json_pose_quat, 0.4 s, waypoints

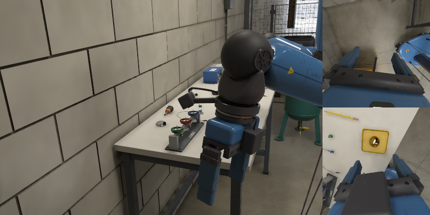R 234 -553 146, 14 -32 -94, -97 -24 -7, 94. L 518 450 228, 15 2 -99, -60 -79 -11, 94. Base. Camera 575 899 524, 9 -94 -32, -100 -8 -6
{"right": {"position": [0.234, -0.553, 0.146], "rotation": [0.081, 0.773, -0.610, 0.157], "gripper": 0.094}, "left": {"position": [0.518, 0.450, 0.228], "rotation": [0.033, -0.944, 0.322, -0.069], "gripper": 0.094}, "base": [0.000, 0.000, 0.000]}

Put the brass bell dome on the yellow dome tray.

{"right": {"position": [0.233, -0.551, 0.146], "rotation": [0.083, 0.772, -0.609, 0.161]}, "left": {"position": [0.519, 0.450, 0.228]}}
